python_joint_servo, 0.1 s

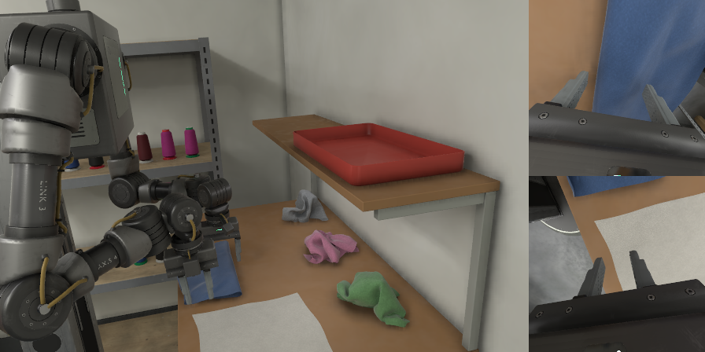R joints -16 21 -37 128 20 -100 -67, 251 -194 87, 7 0 -100, 100 -1 7, 39. L joints -2 -4 -29 97 -32 -99 -30, 328 39 37, 0 0 -100, -100 1 0, 84. Torso joints 944. Base. Camera 258 -959 592, 20 93 -30, 97 -23 -7
right.servo_j([-0.281, 0.369, -0.649, 2.233, 0.349, -1.744, -1.170])
right.gripper.move(0.039)
left.servo_j([-0.033, -0.075, -0.498, 1.699, -0.566, -1.732, -0.526])
left.gripper.move(0.084)
torso.move(0.944)
base.move(0.000, 0.000, 0.000)

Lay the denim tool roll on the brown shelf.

right.servo_j([-0.281, 0.369, -0.650, 2.234, 0.349, -1.744, -1.168])
left.servo_j([-0.033, -0.071, -0.499, 1.694, -0.566, -1.725, -0.524])
